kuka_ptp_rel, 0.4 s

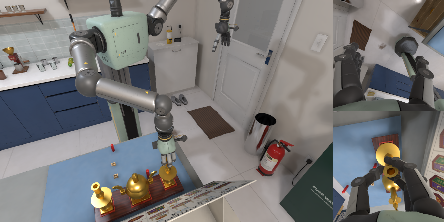R joints 82 30 -94 64 -78 -6 152, 647 -255 226, 6 -3 -100, 88 -48 7, 27, tips 0 -19 145, 23 -1 145, 0 26 146, -23 2 144. L joints -12 136 6 104 -66 41 -149, 455 472 517, 0 0 -100, 0 -100 0, 126, tips 0 76 145, 23 -74 147, 0 -74 147, -23 -74 147. Torso joints 921. Base. Camera 990 -592 906, -55 55 -63, 73 68 -3

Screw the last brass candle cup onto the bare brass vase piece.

R: PTP_REL {A1 0.37, A2 0.48, A3 -0.65, A4 0.20, A5 0.65, A6 1.26, A7 -6.85}
R: GRIP(46.4)
R: SET_thumb({thumb_x 0.0, thumb_y -11.2, thumb_z 0.1})
R: SET_index({index_x 0.0, index_y 15.7, index_z -0.3})
R: SET_middle({middle_x 0.0, middle_y 11.9, middle_z 0.2})
R: SET_ring({ring_x 0.0, ring_y 18.0, ring_z 1.9})
L: PTP_REL {A1 0.03, A2 0.00, A3 0.02, A4 0.05, A5 -0.01, A6 -0.01, A7 0.04}
